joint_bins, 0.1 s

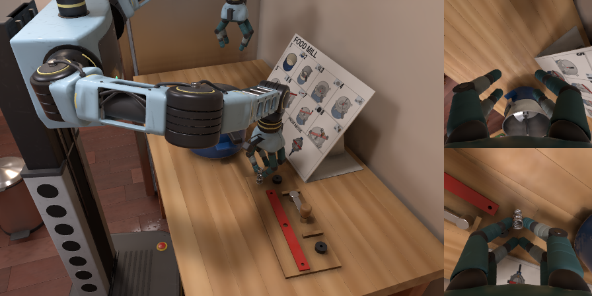R joints 96 34 -112 91 -86 70 106, 500 -142 52, 0 0 -100, -65 76 0, 12, tips 19 -14 131, 19 13 131, -19 8 129, -19 -7 129. L joints 109 62 -96 103 -79 99 13, 461 287 235, 0 0 -100, 88 -48 0, 52, tips 19 34 131, 19 -34 131, -19 -34 131, -19 34 131. Torso joints 730. Base. Camera 319 -849 680, 7 79 -61, 100 -9 0

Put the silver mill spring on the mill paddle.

128 128 128 128 128 128 128 0 128 128 128 128 128 128 128 128 128 128 128 128 128 128 128 128 128 128 128 119 128 128 128 128 128 128 128 128 128 128 128 128 128 128 128 128
